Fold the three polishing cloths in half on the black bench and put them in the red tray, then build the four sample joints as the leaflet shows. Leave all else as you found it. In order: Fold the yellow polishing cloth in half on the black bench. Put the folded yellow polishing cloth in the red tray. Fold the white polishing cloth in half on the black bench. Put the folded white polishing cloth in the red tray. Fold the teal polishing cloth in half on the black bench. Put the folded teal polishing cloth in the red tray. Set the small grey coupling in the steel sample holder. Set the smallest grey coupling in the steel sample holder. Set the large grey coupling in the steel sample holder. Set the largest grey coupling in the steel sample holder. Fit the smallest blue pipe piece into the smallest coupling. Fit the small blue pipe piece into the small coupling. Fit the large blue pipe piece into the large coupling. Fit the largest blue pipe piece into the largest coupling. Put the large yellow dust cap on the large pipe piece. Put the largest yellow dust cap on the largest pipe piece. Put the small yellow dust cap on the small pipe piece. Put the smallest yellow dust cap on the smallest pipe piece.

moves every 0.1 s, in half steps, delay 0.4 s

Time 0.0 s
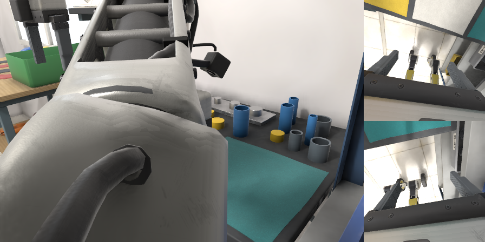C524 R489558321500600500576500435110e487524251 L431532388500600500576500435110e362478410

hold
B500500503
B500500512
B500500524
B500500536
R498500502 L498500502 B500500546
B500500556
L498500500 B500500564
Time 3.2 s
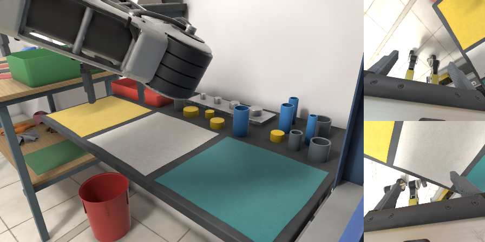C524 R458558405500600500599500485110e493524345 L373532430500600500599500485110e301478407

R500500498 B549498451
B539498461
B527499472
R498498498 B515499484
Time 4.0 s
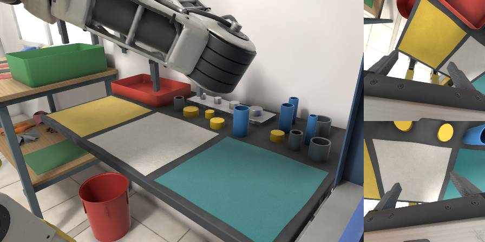C524 R492558417500600500590500457110e508524350 L418532467500600500590500457110e345478469

hold
hold
hold
R478508512500484500494e502494514 L495520505500484500494
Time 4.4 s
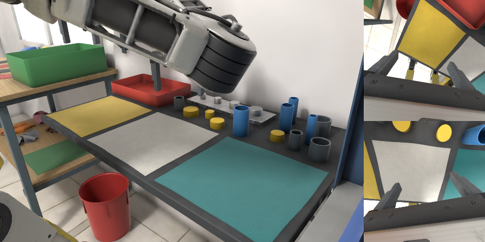C524 R492558417500600500590500457110e509524350 L418532467500600500590500457110e346478470

R455516525500470500489e505490532 L489538510500470500489
R446518531500464500500e504488540 L488548512500464500500
R448518528500462500494e498498539 L490546512500464500494
R450520528500462500500e488510542 L489546510500462500500
R448520528500464500495 L488546512500462500495
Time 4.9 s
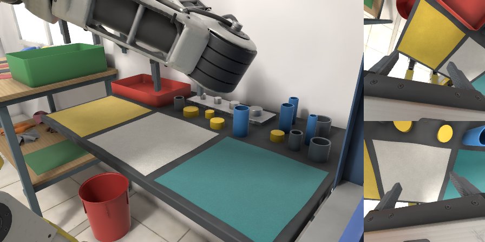C524 R490559418500600500592500461104e509523351 L418533467500600500592500461104e346478471

R448518528500464500500 L488546512500464500500
R448518528500464500494 L488544512500464500494
R448518528500464500500 L489544510500464500500
R448520528500464502495 L488546512500464500495
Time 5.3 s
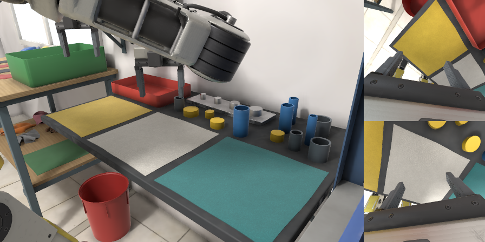C524 R479563424500600500599500488093e508523360 L415544470500600500599500487093e343483471

R448520528500464502500 L488546512500464500500
R448518528500462500494 L490544512502464500494
R448518530502462500500 L489546510502464500500
R448518530502464500495 L487546510500462500495
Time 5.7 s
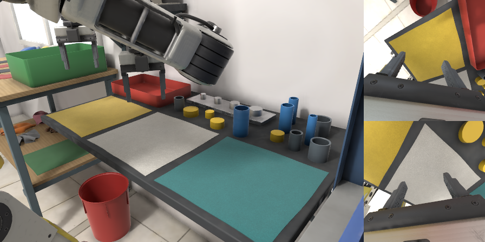C524 R468567430500600500599500515082e503527370 L413553472500600500599500515082e342488471

R448518528500464500500 L488546512500462498500
R448518528500464500494 L488546512500464500494
R448520528500464500500 L490546512500464500500
R451518526500466500500 L491542509500466500500
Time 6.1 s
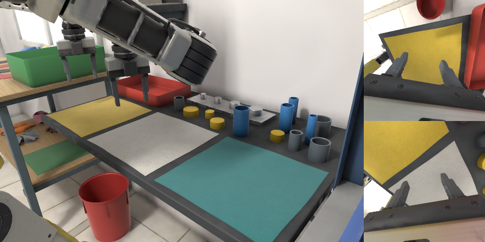C524 R456571437500600500591500542071e498529379 L410563475500600500591500541071e340493471

R470510517500478500500 L493526505500480500500
L496508503
R500500500502500502500
R500500500 L500498500500500500500
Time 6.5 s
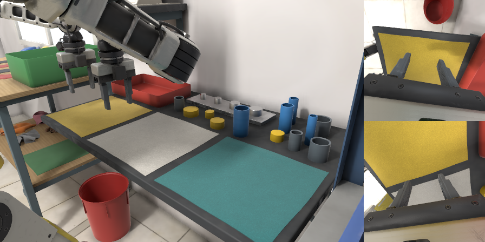C524 R445575443500600500576500565060e490531388 L408573477500600500576500565060e339498471

hold
R498502500 L500502500
R500518498 L502518500
R500534498 L500534500
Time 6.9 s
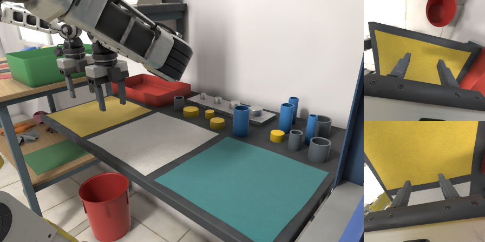C524 R441577445500600500570500572060e488531391 L407577478500600500570500571060e339500471

R500542500 L500542498
R498540500 L500540498
R500528498 L500530500
R500516500 L500516500
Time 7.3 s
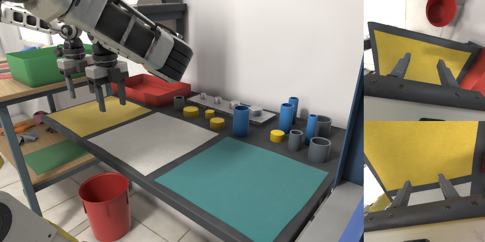C524 R441578445500600501570500572060e488531390 L407578478500600500570500572060e339500471

R502512500 L500512500
R500512500 L500510500
hold
L498508500500500500500
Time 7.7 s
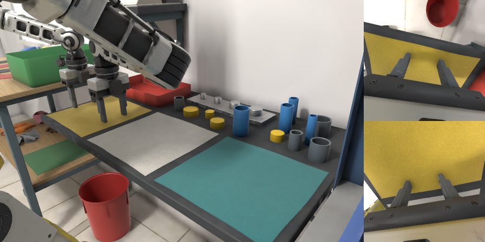C524 R441586445500600500570500572060e487534389 L407586478500600500570500572060e340504470

hold
hold
R500506500500500500490 L500506500500500500490
R500506500500500500490 L500504500500500500490
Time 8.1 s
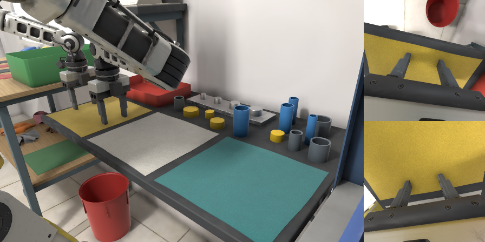C524 R441587445500600500570500572060e486534389 L407587478500600500570500571060e341505470

R500506500500500500490 L500504500500500500490
L498504502500500500495
hold
R500506500500500500490
R500506500500500500494
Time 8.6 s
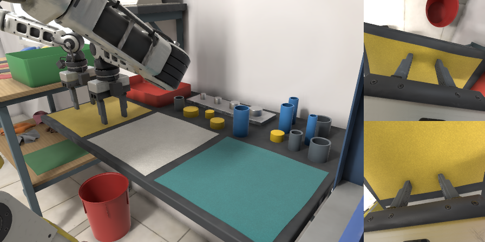C524 R441587445500600500570500572060e486534389 L407587478500600500570500571050e341505470

hold
hold
R502506500500500500492 L498504500500500500492
hold
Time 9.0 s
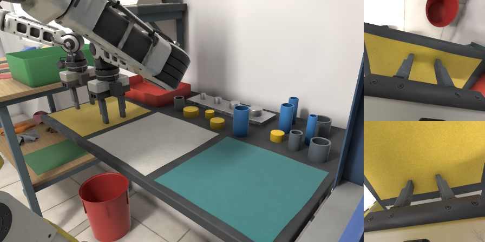C524 R441587445500600500570500572046e486534389 L407587478500600500570500571046e341505470

hold
L500504502
R502506500500500500493 L500504502500500500493
hold
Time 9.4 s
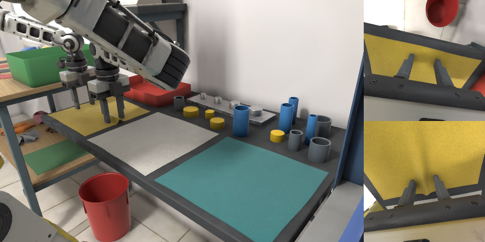C524 R441587445500600500570500572039e486534389 L407587478500600500570500571039e340505470

R502506500500500500492 L498504502500500500492
hold
R502506500500500498493 L498504502500500500493
hold
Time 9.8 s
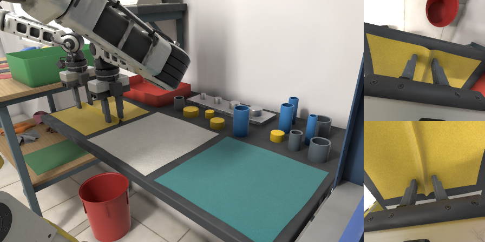C524 R441587445500600500570500572033e486534389 L407587478500600500570500571033e341505470

hold
R502506500500502500492 L500504500500498500493
hold
hold
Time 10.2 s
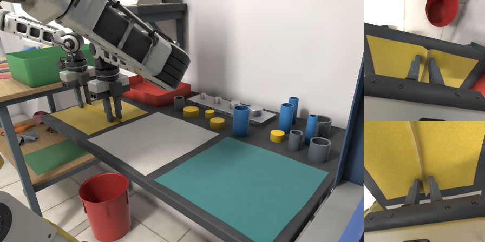C524 R441587445500600500569499572020e486534389 L407587478500600500570500571019e341505470

hold
R502506500500500500494 L500504500500502500494
R502506500500500500494 L500504500500502500494
L500504502500500500495
hold
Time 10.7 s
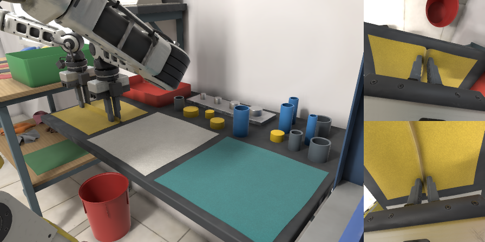C524 R441587445500600500570500571013e486534389 L407587478500600500569500572013e341505470

hold
L498504500
hold
hold
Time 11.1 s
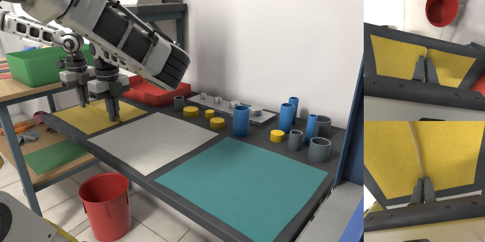C524 R441587445500600501570500572004e486534389 L407587478500600500570499571002e341505470

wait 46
R502492500 L498492500
R502478500 L498478500
R500470500500500500495 L500468502e497476505
R500468500 L500468500
R500468500 L500468500
R502468502 L502468502
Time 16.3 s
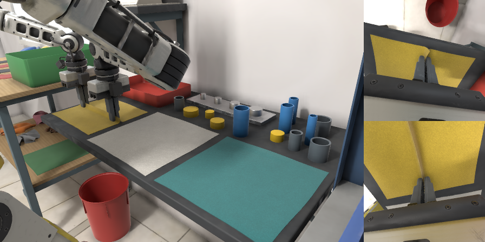C524 R441587445500600500570500571003e486534389 L407587478500600500570500572002e340505470

R507462507 L507460507
R514454514 L512454512
R515450516 L517452516
R517452516e509470517 L517452518
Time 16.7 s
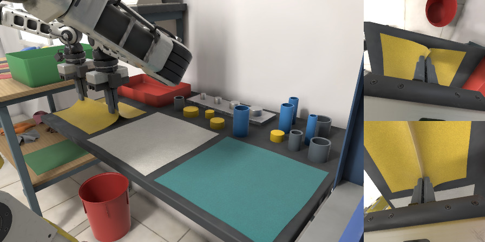C524 R441580445500600500570500571002e487532390 L407580478500600500570499572002e339500470

R517452516e515460518 L517452518
R517452518e517454520 L517452516
R515452516e517450518 L517452516
R515454516e514452514 L515454516
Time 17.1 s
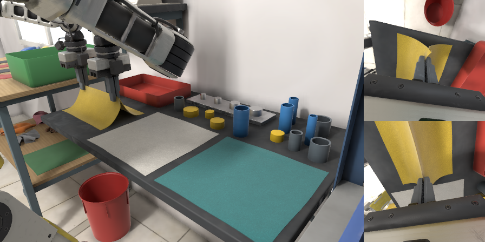C524 R443569447500600500570500572002e489527393 L410569481500600500570500572002e341495471

R510472511e507470509 L510470511
R505492503
hold
hold
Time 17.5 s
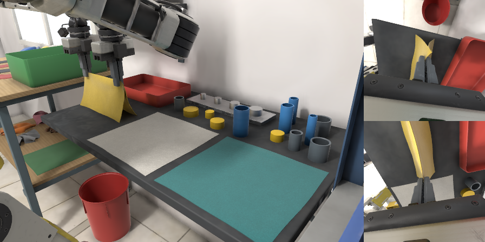C524 R446560451500600500570500572002e492519396 L413560484500600500570500572002e343492471

hold
hold
hold
hold
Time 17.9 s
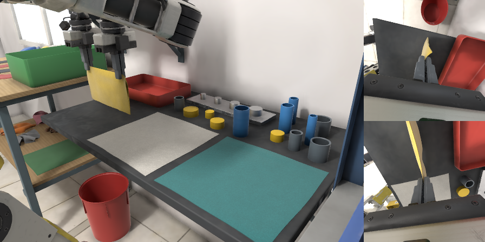C524 R448556452500600500570500571002e493515397 L414556485500600500570500572002e344490471

hold
hold
hold
hold
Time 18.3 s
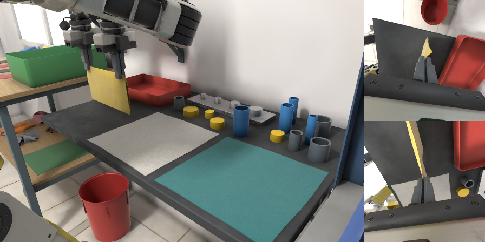C524 R448556452500600500570500572002e493515397 L414556485500600500570500572002e344490471

hold
hold
hold
hold
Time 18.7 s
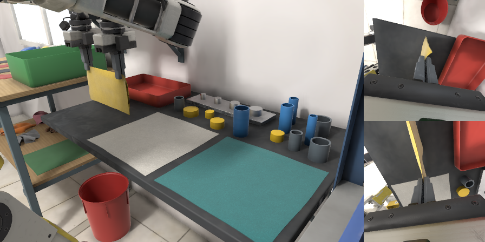C524 R448556452500600500570500572002e493515397 L414556485500600500570500572002e344490471

R497510496 L495510497
R493520493 L493520493
R491524491 L493526491
R491524491 L493524491
R488522488 L488522488
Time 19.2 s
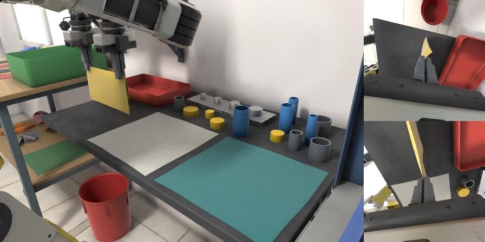C524 R448557452500600500570500572002e493515397 L414557485500600500570500572002e344490471

R483520482 L483520482
R481520481 L481520481
R481520481 L481520481
R481520481 L481520481
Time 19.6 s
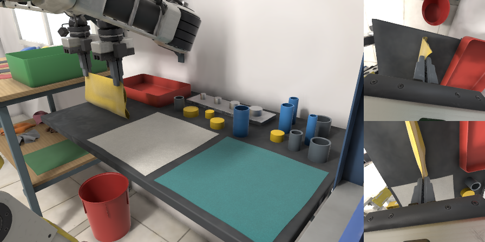C524 R446562450500600500570500572002e493518396 L412562483500600500570500572002e342492471

R481520481 L481520481
R478524479 L480524479
R478528479502500498500 L478528479
R478528479 L478530479502500498500
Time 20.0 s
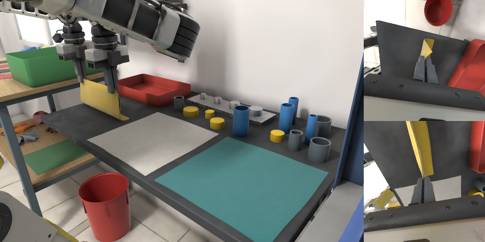C524 R442566446500600500570500571002e492521395 L408566479500600500570500572002e338494471

R480528477502500498500 L478530479
R478528477 L478528477502500498500
R478530479502500498500 L478528477502500498500
R481528481 L479526481502500498500
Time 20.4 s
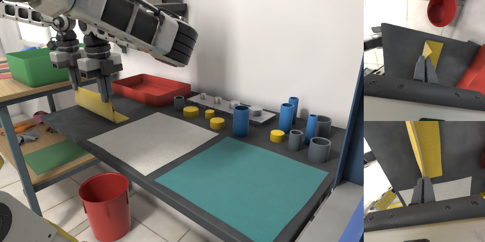C524 R437572441501600501570498571002e491524394 L404572474500600501570499572002e335496471

R483524482502500500500 L483524482502500498500
R483522484 L483524484
R483522482502500500500 L483524484502500500500
R483524482 L483524484
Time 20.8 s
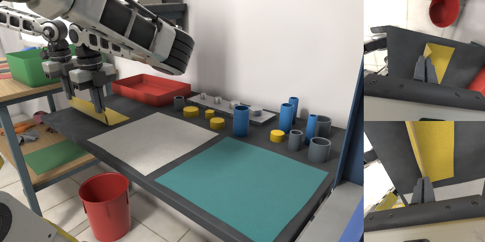C524 R433578437503600502570497571002e489528392 L399578470502600502570497572002e330499470

R485522484502498498500 L485520484
R491514491 L491512491
R497504496500500500500
hold
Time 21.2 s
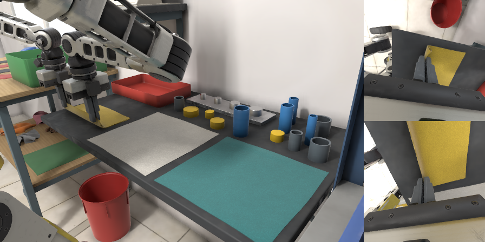C524 R429583433503600504570495571002e488531391 L395583466503600503570495572002e327501469

L500500498
R500500500500500500525 L500500500500500500525
L500500500
hold
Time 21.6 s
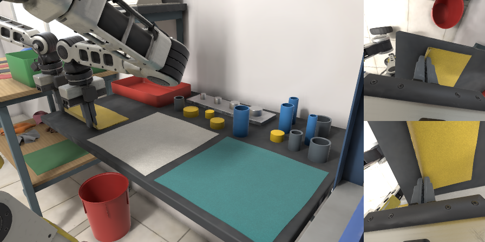C524 R428585431503600504570495572002e486533390 L394585465503600503570495572002e325503468

hold
R500498500500500500528 L500500500500500500528
hold
L500498500
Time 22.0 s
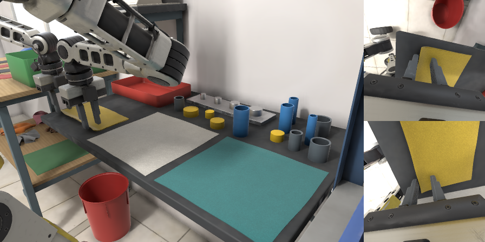C524 R428585431503600504570495572027e486533390 L394585464503600503570495572027e325503468

hold
hold
R500496500 L500496500
R500492500 L500494500
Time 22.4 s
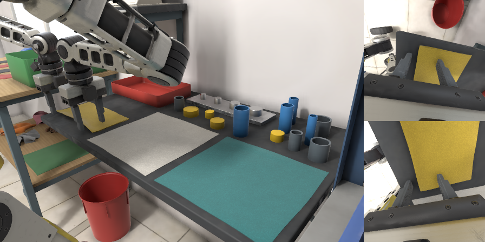C524 R428585431503600504570495572055e487533390 L394585464503600503570495572055e325503468

R500492500 L500492500e500490502
R500494500 L500492500
R500496502
hold
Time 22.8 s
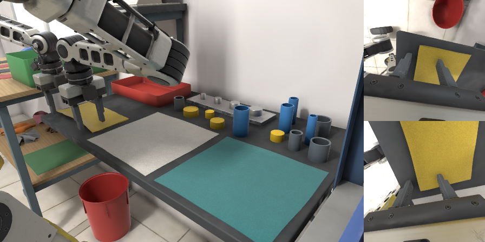C524 R428584431503600504570495572055e487533390 L394584464503600503570495572055e325503468

R500500500
hold
hold
hold
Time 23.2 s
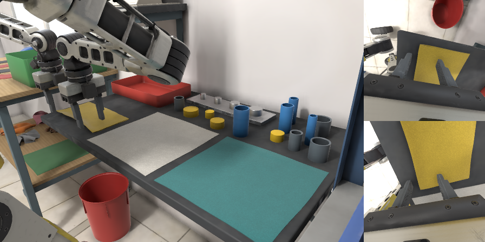C524 R428583431503600504570495572055e487532391 L394583464503600503570495572055e325501468

R495504495500500500492 L495504497500500500492
R493508491500500500485 L491508491500500500485
R488508490 L488510488
R488508490 L490508489
R493510493 L495510495
R498512498 L498512498
R500512500 L500512500
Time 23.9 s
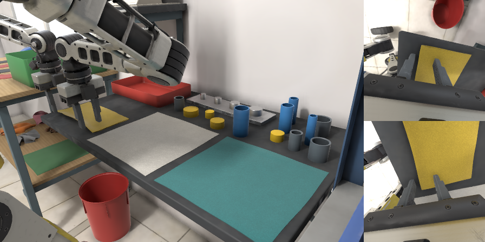C524 R427584430503600504570495572040e486533390 L393584464503600503570495572040e325502468

R500510500500500500497 L500510500500500500497
R502506502 L502506502
R505502505500500500497 L505502503500500500497
R507502507 L507502505
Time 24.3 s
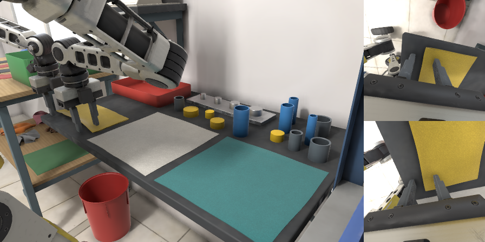C524 R425586429503600504570495572040e485534390 L391586462503600504570495572040e324503468

R509502507 L505502505
L503502506
L503502504
hold
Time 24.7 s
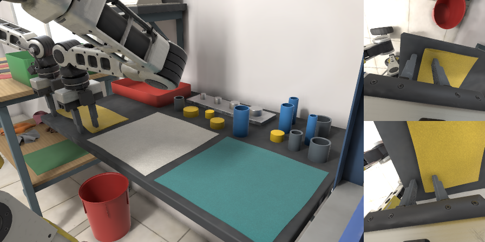C524 R426587430503600504570495572034e485534390 L392587463503600504570495572034e325503468

hold
hold
R503502504500500500495 L503502504500500500495
R505502505500500500489 L505502505500500500490
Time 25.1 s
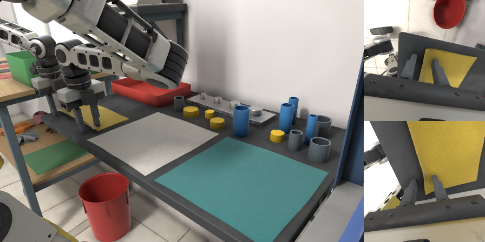C524 R426587430503600504570495572034e486534389 L393587463503600504570495572034e325503468

R505502505 L505502505
R505502503500500500494 L505502505500500500495
R507502505 L505502505
R507504505500500500495 L505502505500500500493
R507504505 L505502507
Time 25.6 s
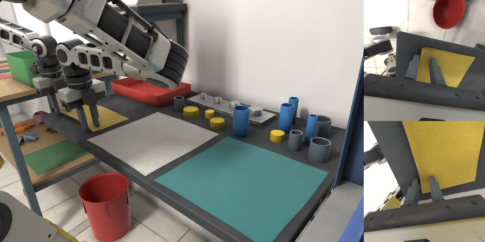C524 R427587431503600504570495572023e486534390 L393587464503600504570495572023e325503468

R507504507500502498493 L505502505500500500494
R509504509500502498493 L507502509500500498494
R509504509500500500495 L508502511
hold
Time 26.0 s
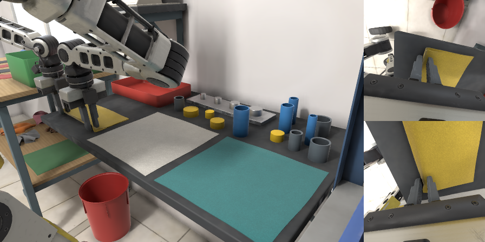C524 R428587431503600504569495572013e486534390 L394587465503600504569495572011e326503468

hold
L503502504
hold
hold
